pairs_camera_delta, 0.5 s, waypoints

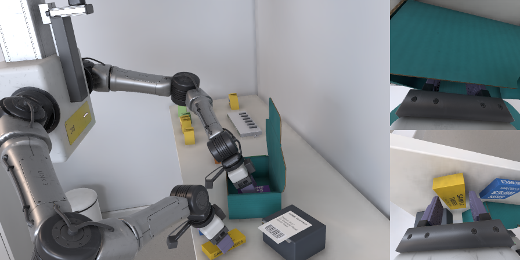R 66 291 925, 46 71 53, -50 -29 81, 56. L 176 186 1086, 54 79 30, 5 -39 92, 49. Base. Camera 657, -10 -92 -38

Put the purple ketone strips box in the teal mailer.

R: position x=+4 y=+6 z=+4 rotation rx=+0.0 ry=+0.1 rz=+0.0 | L: position x=+3 y=+26 z=+11 rotation rx=-0.1 ry=+0.1 rz=-0.1 grip=-4 | base forward=+0 left=+0 turn_left=+0.0
